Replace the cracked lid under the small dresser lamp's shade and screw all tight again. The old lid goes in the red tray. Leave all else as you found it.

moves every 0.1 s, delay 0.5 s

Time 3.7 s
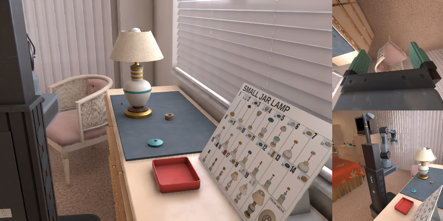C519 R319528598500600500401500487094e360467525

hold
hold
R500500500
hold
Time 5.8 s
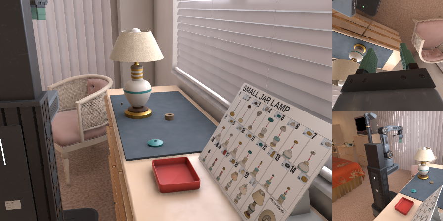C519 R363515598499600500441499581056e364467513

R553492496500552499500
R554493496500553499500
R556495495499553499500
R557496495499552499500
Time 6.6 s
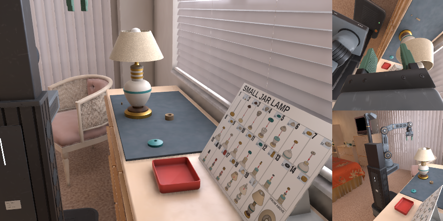C519 R409507593499600500580500560056e364466522

R561509494499541499500
R555513495499534499500
R547515496500526499500
R535517497500518499500
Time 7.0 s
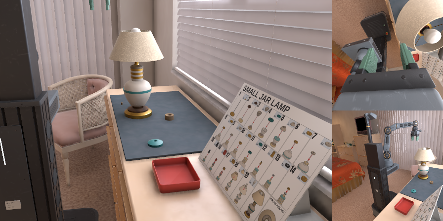C519 R431506591499600500600501497056e371467530

R524519498500513499500
R513517499500507499500
R505512500500503499500
R500506500
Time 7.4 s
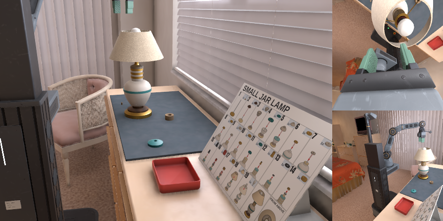C519 R458511588499600500581501441056e390473540

hold
R500500500500500500500
hold
R501501500
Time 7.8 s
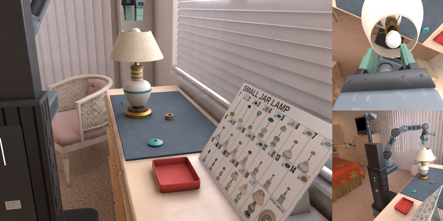C519 R465518587500600500572500431056e394475541

R502505498500501500500
R504510495500502500500
R505517493500502500500
R505524493500502500500
R503527495
R502525498
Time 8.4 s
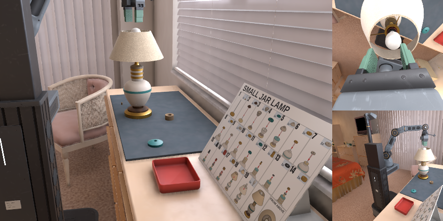C519 R465518587500600500572500431056e394475541

R500518500
R500513500
hold
R500502500
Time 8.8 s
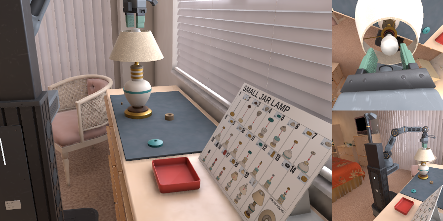C519 R467527584500600500570500428056e395475540

hold
R500500500500500500484
hold
hold
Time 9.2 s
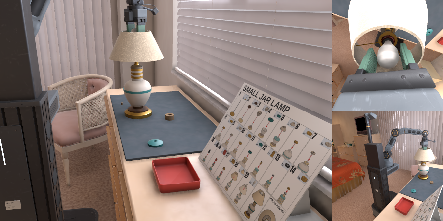C519 R467534584500600500570500428056e395475541

hold
hold
hold
hold
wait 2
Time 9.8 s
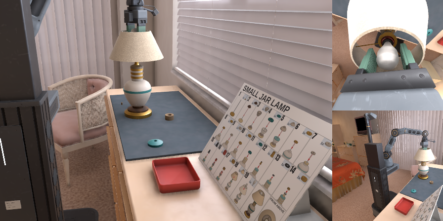C519 R467534584500600500570500428054e395475541

hold
R500500500500476500500
R500499500500451500500
R500499500500440500500
R500499500500439500500
R500499500500440500500
R500499500500440500500
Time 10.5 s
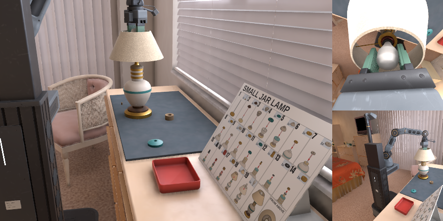C519 R467534584500600500573500431044e395475541

R500499500500441500500
R500499500500440500500
R501499500500440500500
R501499500500440500500
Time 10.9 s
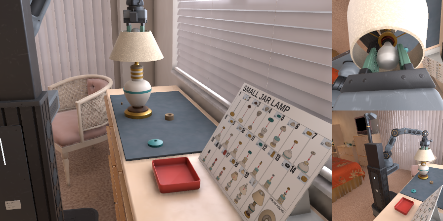C519 R467534584500600500599500513044e395475541

R501499500500439500500
R501499500500439500500
R501499500500440500500
R501499500500441500500
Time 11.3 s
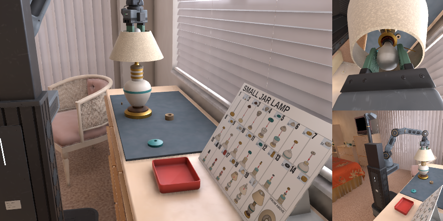C519 R467534584500600500553500585044e395475541

R501499501500440500500
R501499501500440500500
R500499501500440500500
R500499501500439500500
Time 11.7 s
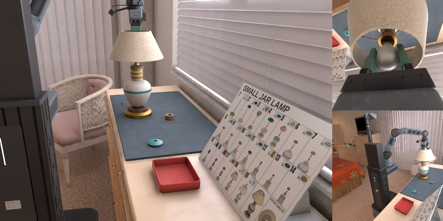C519 R467534584500600500466500594044e395475541

R500499501500440500500
R500499501500440500500
R500499501500440500500
R500499501500440500500
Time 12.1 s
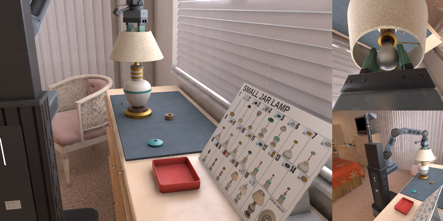C519 R467534584500600500405500532044e395475540

R500499500500440500500
R500499500500439500500
R500499500500440500500
R500499500500444500500
